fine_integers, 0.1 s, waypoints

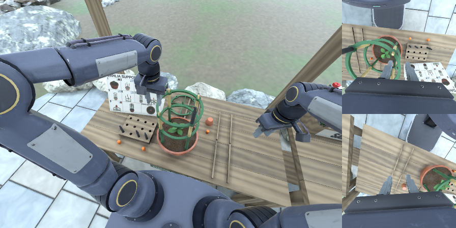R 391 -258 403, 0 0 -100, -43 90 0, 38. L 382 191 467, -1 0 -100, 0 100 0, 36. Base. Camera 42 20 900, 56 16 -81, 28 -96 0
39116,-25822,40265,-6852,30608,48,3802,38182,19145,46653,-30,-31357,64,3577,0,0,0

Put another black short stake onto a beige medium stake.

39122,-25905,40238,-6826,30601,54,3802,38655,23624,42493,-33,-31378,37,3577,34,-16,5
